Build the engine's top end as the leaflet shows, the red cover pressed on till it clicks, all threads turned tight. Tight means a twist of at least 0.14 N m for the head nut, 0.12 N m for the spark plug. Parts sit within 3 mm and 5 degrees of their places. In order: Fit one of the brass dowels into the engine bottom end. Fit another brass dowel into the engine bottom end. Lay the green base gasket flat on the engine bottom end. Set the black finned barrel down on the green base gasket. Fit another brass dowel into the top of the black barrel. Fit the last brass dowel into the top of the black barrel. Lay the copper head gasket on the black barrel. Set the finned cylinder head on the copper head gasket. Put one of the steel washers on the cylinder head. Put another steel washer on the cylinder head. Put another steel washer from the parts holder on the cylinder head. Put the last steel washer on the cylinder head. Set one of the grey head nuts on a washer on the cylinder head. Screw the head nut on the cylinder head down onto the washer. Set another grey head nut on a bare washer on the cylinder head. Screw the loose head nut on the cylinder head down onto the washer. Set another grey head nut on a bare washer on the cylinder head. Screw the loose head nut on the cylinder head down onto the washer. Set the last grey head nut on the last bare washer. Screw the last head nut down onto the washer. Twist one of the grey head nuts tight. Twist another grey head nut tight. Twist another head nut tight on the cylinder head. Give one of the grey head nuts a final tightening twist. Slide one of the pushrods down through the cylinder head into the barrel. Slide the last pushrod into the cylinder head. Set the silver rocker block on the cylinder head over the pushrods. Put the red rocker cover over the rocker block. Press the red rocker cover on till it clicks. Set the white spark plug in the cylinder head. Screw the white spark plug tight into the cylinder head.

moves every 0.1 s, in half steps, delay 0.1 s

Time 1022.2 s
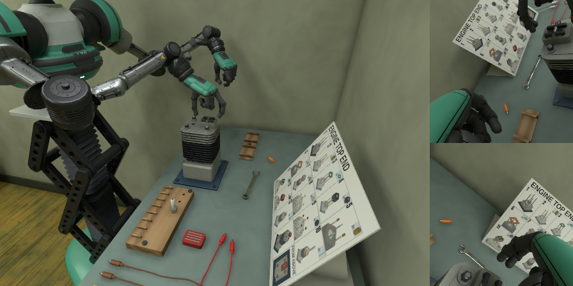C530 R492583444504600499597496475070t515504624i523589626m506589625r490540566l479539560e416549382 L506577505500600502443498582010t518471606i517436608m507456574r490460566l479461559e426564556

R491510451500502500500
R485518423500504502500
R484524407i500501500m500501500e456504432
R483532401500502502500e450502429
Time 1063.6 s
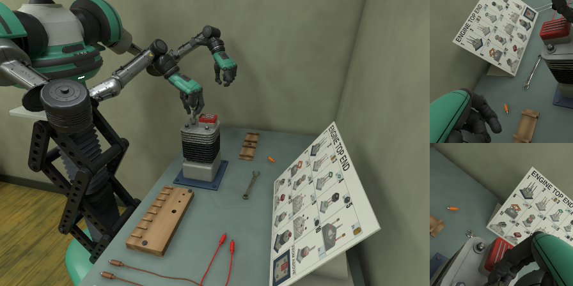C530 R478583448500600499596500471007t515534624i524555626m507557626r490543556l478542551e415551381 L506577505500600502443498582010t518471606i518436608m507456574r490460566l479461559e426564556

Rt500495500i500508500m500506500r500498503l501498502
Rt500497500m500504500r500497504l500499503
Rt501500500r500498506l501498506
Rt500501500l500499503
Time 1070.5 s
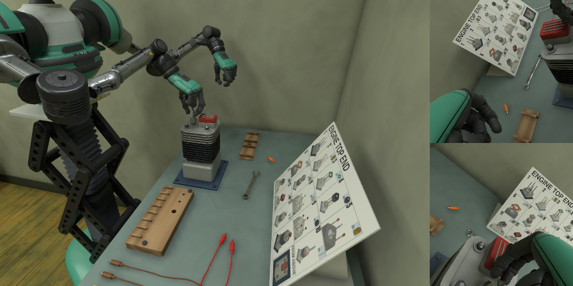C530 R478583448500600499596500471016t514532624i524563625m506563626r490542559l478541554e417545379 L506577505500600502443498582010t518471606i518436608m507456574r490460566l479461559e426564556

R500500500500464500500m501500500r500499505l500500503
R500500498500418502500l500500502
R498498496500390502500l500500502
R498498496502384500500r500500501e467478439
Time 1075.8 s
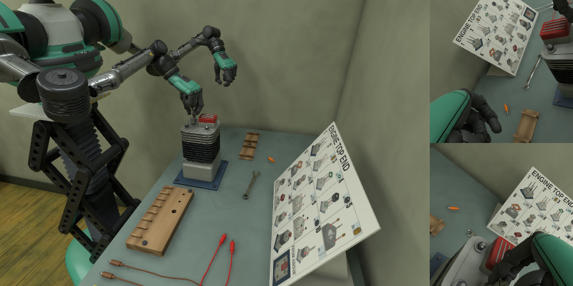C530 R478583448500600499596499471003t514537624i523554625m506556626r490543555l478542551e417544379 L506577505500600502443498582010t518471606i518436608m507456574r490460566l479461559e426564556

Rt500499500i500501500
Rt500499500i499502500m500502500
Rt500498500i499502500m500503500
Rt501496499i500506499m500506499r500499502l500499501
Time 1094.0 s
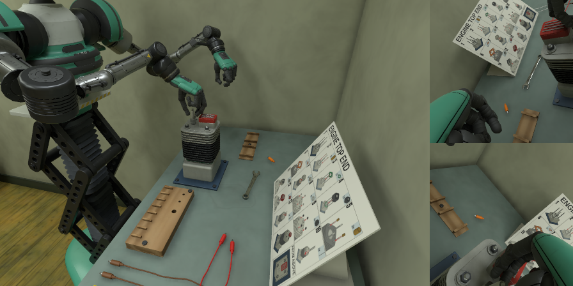C530 R478584448499600498599501514016t515531624i524562625m507563625r490539564l478540558e413540370 L506577505500600502443499582010t518471606i518436608m507456574r490460566l479461559e426564556

R500498498502396500500l500500501
R502496500502402500500
R502498502502402500500r500500501
R502498502502402500500l501499501
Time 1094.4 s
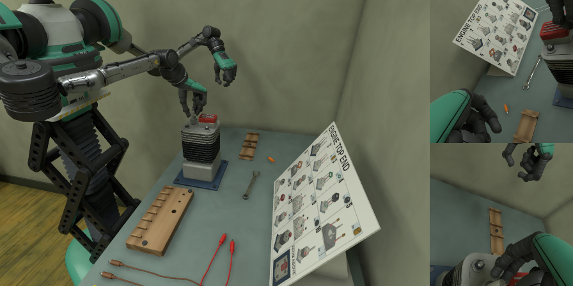C530 R478584447500600498562502579016t515531624i524562625m507563625r490540565l478540559e410536364 L506577505500600502443498582010t518471606i518436608m507456574r490460566l479461559e426564556

R500500500500396502500
R500500500500390502500
R500500502500384500500e553480595
R500500502500386500500
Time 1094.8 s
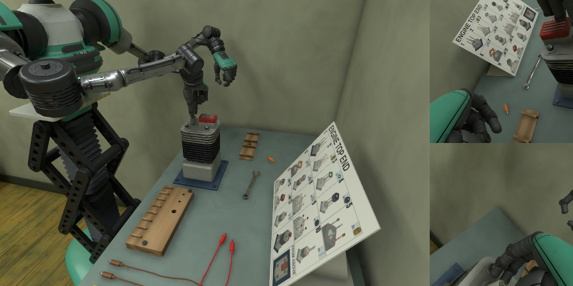C530 R478584447499600499492501600016t515531624i524562625m507563625r490540566l479539560e417538375 L506577504500600502443498582010t518471606i518436608m507456574r490460566l479461559e426564556

R500498502500420500500
R498498500500464500500
hold
hold
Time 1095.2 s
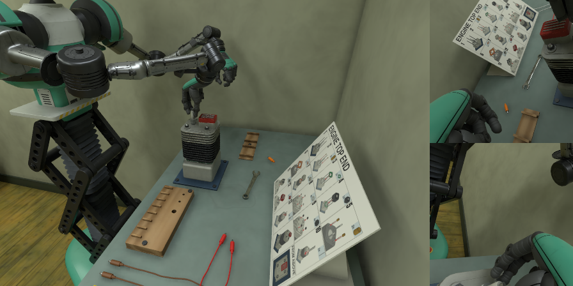C530 R478583448500600500440500580016t515531624i524562625m507563625r490540566l479539560e424534391 L507577505500600502443499582010t518471606i518436608m507456574r490460566l479461559e426564556

hold
hold
Rt500505500i500497500m500495500
Ri500496500
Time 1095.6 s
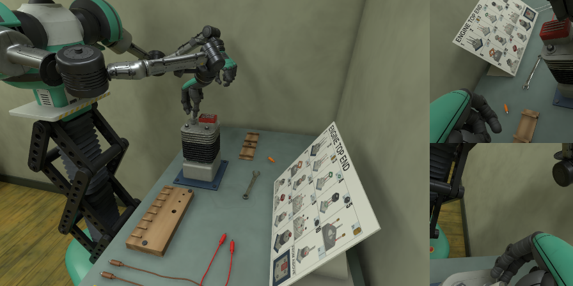C530 R478583447500600500440500580016t515531624i524562625m507563625r490540566l479539560e424534391 L506577505500600502443498582010t518471606i518436608m507456574r490460566l479461559e426564556

Rt500505500m500495500
Rt500501500i500496500m500494500
Rt500499500i500496501m500495500
Ri500496500m500499499
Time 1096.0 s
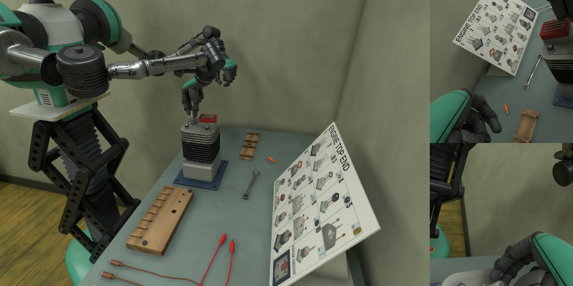C530 R478583447500600500440500580008t515535625i524558625m507557626r490540566l479539560e424534391 L506577505500600502443498582010t518471606i518436608m507456574r490460566l479461559e426564556

Ri500495500
Rt500504499i500498499m500497499
Rt501509498i499497499m499494499r500501498l500500499
Rt501512497i499496498m499492498r500500497l500500497
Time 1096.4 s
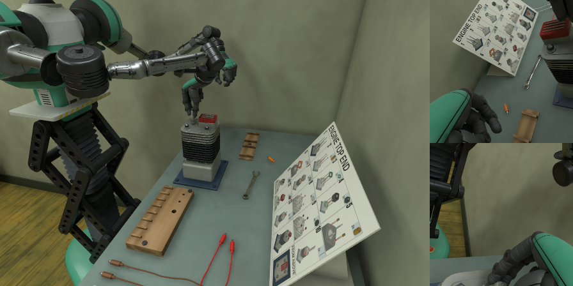C530 R478583447500600500440500580005t515535624i524554625m507556626r490540566l479539560e424534391 L506577505500600502443498582010t518471606i518436608m507456574r490460566l479461559e426564556

R500500500500518500500t501513496i498495498m499492496l501500497
R500500500500560500500r500500497e479506434
R500500498500598500500t501513496i498494498m500492496r500500497l501501497
R500498498500614500500r500500497
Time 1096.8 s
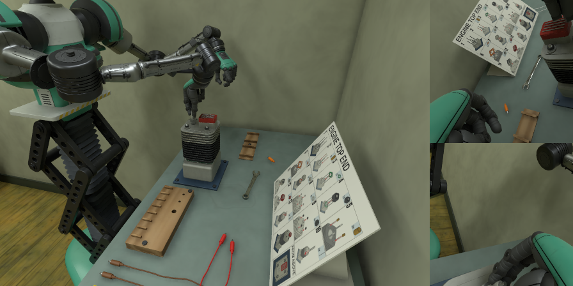C530 R478584447500600499464501593002t515537624i523554625m506555625r490540563l479539557e422535385 L506577505500600502443499582010t518471606i518436608m507456574r490460566l479461559e426564556

R500498498502612498500t501514495i499493497m500491496r500500497l500500498
R498500500502604498500t502515495i498491497m499489495r500500497l500500498
R498500500502598500500t502516494l500500498
R498500500502596500500r500501498l500501498e481498474
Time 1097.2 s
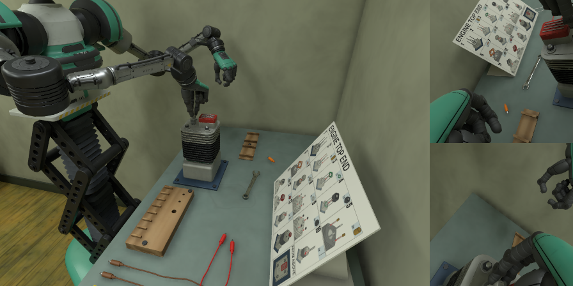C530 R478584447500600499540501592002t514537624i524553625m506555626r491540559l479540554e413535367 L506577505500600502443499582010t518471606i518436608m507456574r490460566l479461559e426564556

R498500500500596500500m499489494l500501498e485536496
R500498500500600500500e496548515
R500498500500608500500m500488494r499501499l500501499
R500498500500616498500
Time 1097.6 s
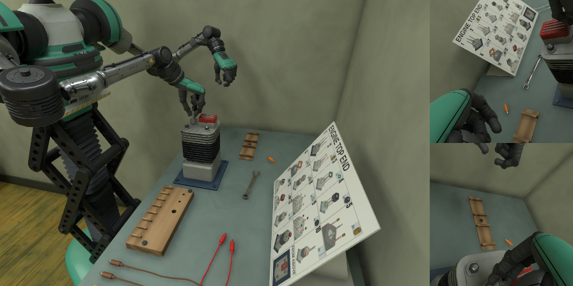C530 R478584448499600500594501535002t514537624i523553626m506555626r490541557l479541552e411541367 L506577505500600502443498582010t518471606i518436608m507456574r490460566l479461559e426564556

R500498502498618498500
R500498502498596500500i498492496r500501499e536512570
R498498502498552500500
R498498500500518500500
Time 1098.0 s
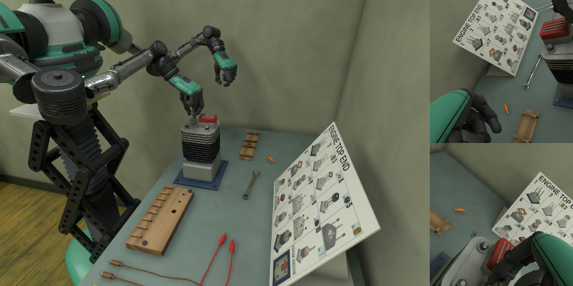C530 R478584447500600500596500474002t514537624i524553625m507555626r490542557l478541551e416544377 L507577505500600502443498582010t518471606i518436608m507456574r490460566l479461559e426564556

R498498500
hold
Rt502509497i499496499m499493497
Rt500501500i500499500m500499500
Rt500499500i500501500m500501500
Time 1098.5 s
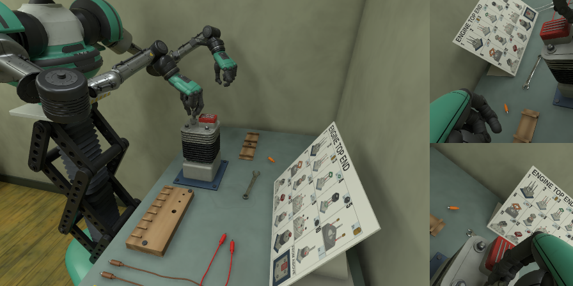C530 R478584448500600500596500471003t513536624i524553625m508556626r490542556l478541551e417544378 L506577505500600502443498582010t518471606i518436608m507456574r490460566l479461559e426564556

Rt500498500i500502500m500501500
Ri500502499m500502499
Rt500497500i500502500m500502500
Rt501495500i500507500m500507499r500499502l500499502
Rt501497500i500508500m499507499r500499504l500499503
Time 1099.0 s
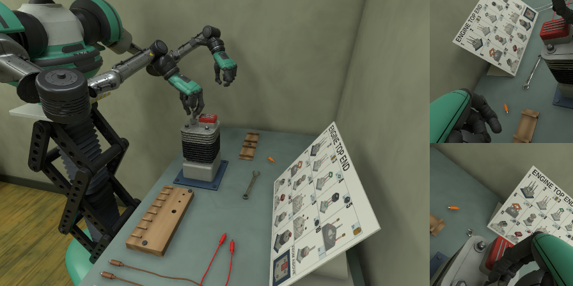C530 R478584448500600500596500471008t513534624i524556625m508558626r490542556l478541551e417544379 L506577505500600502443498582010t518471606i518436608m507456574r490460566l479461559e426564556

Ri499505500m499504499
Rt501500500m499500500r500499506l501499505
R500500500498478500500
R500500500498434500500r500499505l500499504
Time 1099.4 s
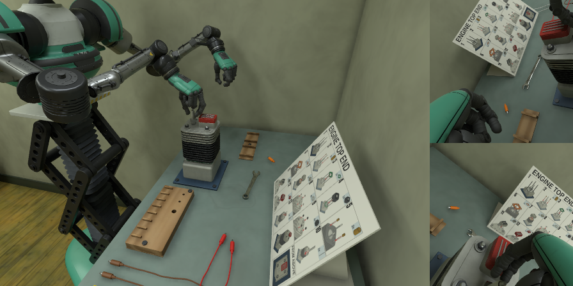C530 R478584448500600500596500471017t514531624i524563625m507564625r490541561l478540555e417544379 L506577505500600502443498582010t518471606i518436608m507456574r490460566l479461559e426564556

R500500498500400500500r500500502l500500502e466482429
R500498496500386500500r500500502l500500502
R498498496502386500500
R500496498502394500500e487474471
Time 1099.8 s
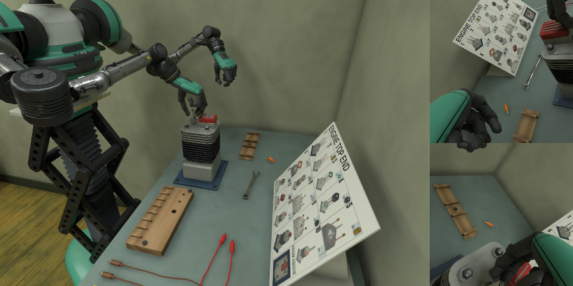C530 R478584448499600498595501531017t515531624i523563625m506563625r490540566l478539559e412541368 L506577505500600502443499582010t518471606i518436608m507456574r490460566l479461559e426564556

R502498500502400500500
R504498500502402500500
R502500500502400502500
R500500500500394502500
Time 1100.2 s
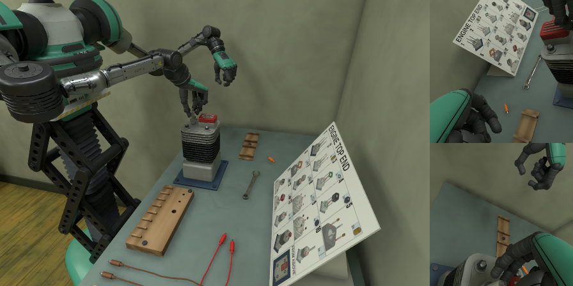C530 R478584447500600499550501587017t515531624i523563625m506563625r490540566l479539560e411538365 L506577505500600502443499582010t518471606i518436608m507456574r490460566l479461559e426564556

R500498500500388500500
R500498502500384500500e552482593
R500500502500384500500
R500498502500414500500
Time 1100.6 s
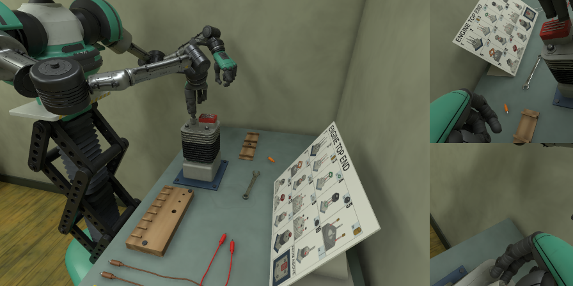C530 R478584447500600499474501597017t515531624i523563625m506563625r490540566l479539560e420537380 L506577504500600502443498582010t518471606i518436608m507456574r490460566l479461559e426564556

R498498502500460500500
hold
hold
hold
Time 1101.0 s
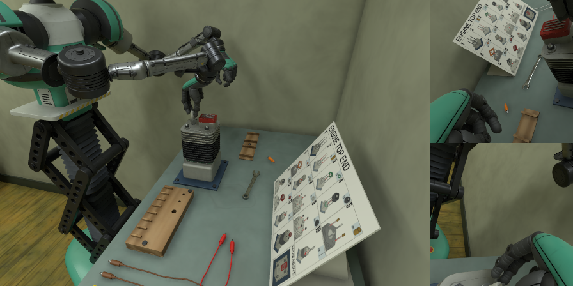C530 R478583448500600500440500580017t515531624i523563625m506563625r490540566l479539560e424535391 L506577505500600502443499582010t518471606i518436608m507456574r490460566l479461559e426564556

hold
Rt500504500i500497500m500496500
Rt500505500i500496500m500495500
Ri500496500m500494500
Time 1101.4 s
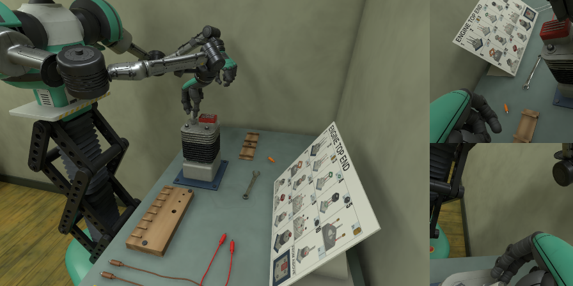C530 R478583447500600500440500580014t515532624i523561625m506561626r490540566l479539560e424535391 L506577505500600502443498582010t518471606i518436608m507456574r490460566l479461559e426564556

Rt500504500i500495500m500494500
Rt500499500i500496500m500494500
Ri500495500m500499500
Ri500495500
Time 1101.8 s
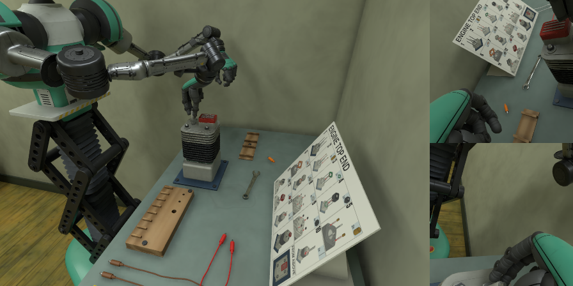C530 R478583447500600500440500580007t515534625i523556625m507556626r490540566l479539560e424535391 L506577505500600502443498582010t518471606i518436608m507456574r490460566l479461559e426564556

Ri500495500m500500499
Rt501507498i499498499m500495498r500500499
Rt501512497i499497498m499493497r500500497l500500497
R500500498500514500500t501509498i499498498l501500497
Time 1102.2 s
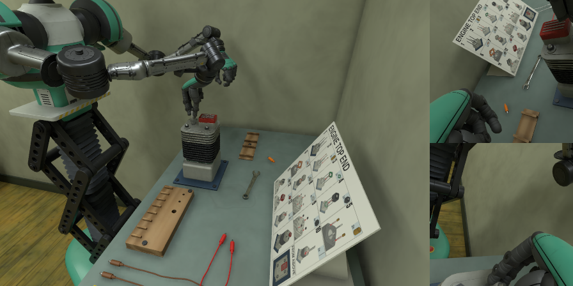C530 R478583448500600500440500580006t515534624i524553626m507556626r490540566l479539560e424535391 L506577505500600502443499582010t518471606i518436608m507456574r490460566l479461559e426564556

R502500498500556500500t501509497i499496498r500500497e479508438
R500500498500594500500t501510497i499495498m500493497r500500497l501501498
R498498498502612500500t501511496i498494497r500500497l501500498
R498498498502614500500t501512496i498493497m500493497r500500497l500500498e450500407
